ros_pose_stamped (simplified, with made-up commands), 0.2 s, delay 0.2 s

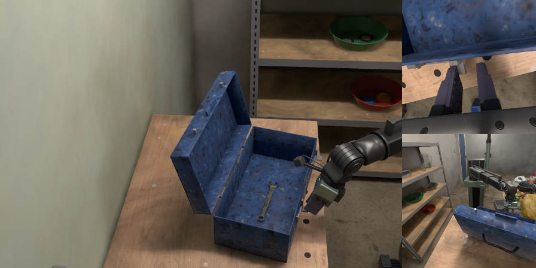R 673 396 90, 40 12 -91, -21 -95 -21, 22. Base. Camera 815 1351 1164, 13 -75 -65, -99 -13 -5
pose: {position: {x: 0.6732, y: 0.3965, z: 0.0900}, orientation: {x: -0.969, y: 0.127, z: -0.194, w: 0.085}}
gripper: {position: 0.0219}
base: {forward: 0.0000, left: 0.0000, turn_left: 0.000}

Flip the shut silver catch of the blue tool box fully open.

pose: {position: {x: 0.6752, y: 0.3968, z: 0.1119}, orientation: {x: -0.970, y: 0.127, z: -0.192, w: 0.082}}
gripper: {position: 0.0216}
